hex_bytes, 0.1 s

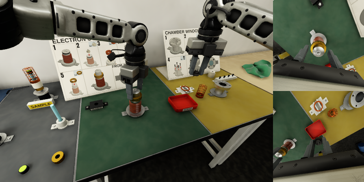R 237 216 420, 0 100 -1, 100 0 -8, 27. L -5 280 374, 0 100 0, 49 0 87, 66. Base. Head 5 37. Camera 395, 0 60 80, 100 0 0

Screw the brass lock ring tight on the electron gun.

800800800800800800CF28007FF834800800800676800800800800800
